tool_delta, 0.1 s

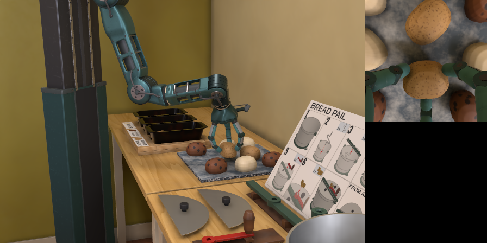R 156 460 1463, 14 99 1, -18 4 -98, 54, tips 0 -36 152, 30 17 152, -31 18 152. Base. Camera 529, 0 24 97, 100 1 0

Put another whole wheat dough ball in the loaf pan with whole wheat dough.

R504499474500500500485t500502499i497498499m503499499 B500500500
